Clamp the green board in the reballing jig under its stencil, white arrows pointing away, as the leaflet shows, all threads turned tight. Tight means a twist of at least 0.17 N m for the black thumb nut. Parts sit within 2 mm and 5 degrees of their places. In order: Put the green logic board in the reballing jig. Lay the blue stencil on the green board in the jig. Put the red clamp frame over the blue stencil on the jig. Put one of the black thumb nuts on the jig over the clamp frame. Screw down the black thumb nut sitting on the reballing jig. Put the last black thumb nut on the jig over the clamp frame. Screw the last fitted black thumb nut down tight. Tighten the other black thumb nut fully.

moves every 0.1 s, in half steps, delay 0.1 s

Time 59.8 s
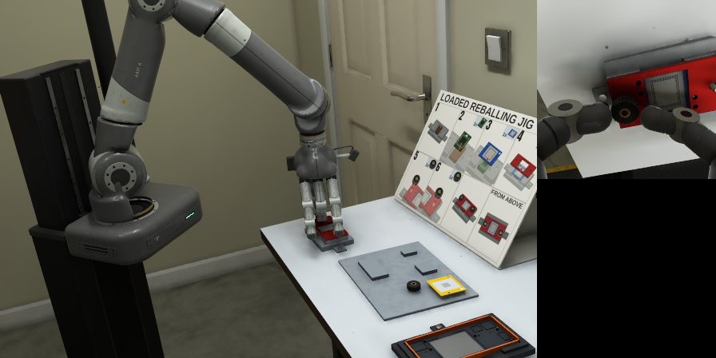C521 R512649575500600499511499401024t500475658i530621660m500522661r470621660e437515578

R500500500501396502500
R500500500501396502500i500501499
R501500502500398500500i500502498
R500500500500400500500
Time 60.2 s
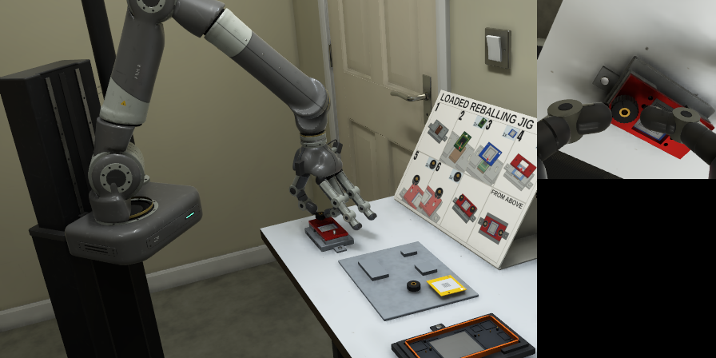C521 R512649575500600500579500439024t500475658i530623659m500522661r470624657e438515574

R498500501500400500500
R500500500500400500500i500503497
R498500501500400500500
R500500500500400500500e503500492
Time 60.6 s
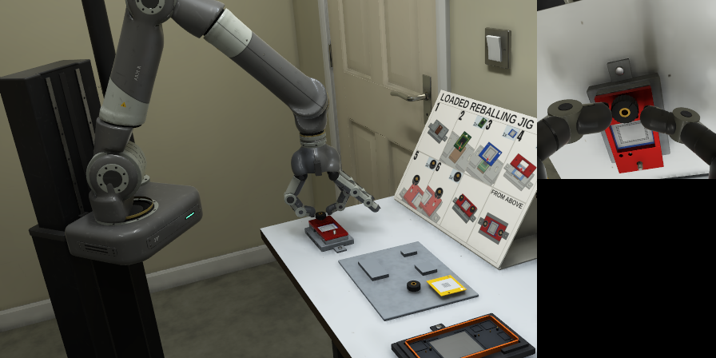C521 R512649575501600500599500512024t500475658i530622659m500522661r470624657e438515571

R500500500501400502500
R501500502500400500500
R500500500500400500500
R497500499500400500500
